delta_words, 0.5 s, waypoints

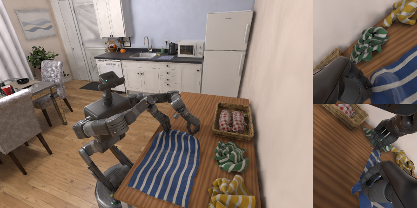R 10 713 959, 0 100 0, 92 0 -39, 0, tips 15 53 121, 22 66 125, 4 70 124, -13 64 122, -28 67 109. L 199 713 881, 2 100 -1, -92 2 39, 0, tips 15 -32 124, 20 -45 124, 4 -44 124, -13 -47 122, -28 -49 109. Base. Camera 1674, -3 48 88, 100 6 0

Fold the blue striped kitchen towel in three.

R left 15 up 5 near 38 tipaway 0 close 1t502507497i499491497m500499500r500500500l500499500 L left 14 up 4 near 38t502485495i499508497m501502499r500500500l500500500 B500500500
